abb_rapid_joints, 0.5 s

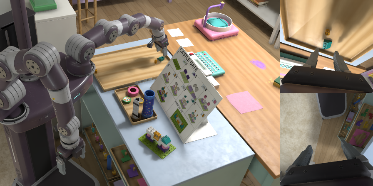R joints -12 17 33 121 0 10 11, 323 -133 148, 0 0 -100, 0 100 0, 94. L joints 88 84 6 30 5 43 -15, 96 826 66, 7 30 -95, -97 23 0, 49. Torso joints 740. Base. Camera 985 -687 1325, -41 61 -68, 79 61 7
T_ROB_R: MoveAbsJ [-11.6,16.6,32.9,120.9,0.2,9.7,11.3], vmax, fine, tool0;
T_ROB_R: g_MoveTo 94.0;
T_ROB_L: MoveAbsJ [88.0,84.3,5.7,29.9,5.3,42.7,-14.6], vmax, fine, tool0;
T_ROB_L: g_MoveTo 48.6;
Set_torso [740.4];
Set_base [0.0,0.0,0.0];

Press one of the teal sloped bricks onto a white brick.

T_ROB_L: MoveAbsJ [88.1,93.7,0.8,23.7,5.3,44.4,-15.0], vmax, fine, tool0;
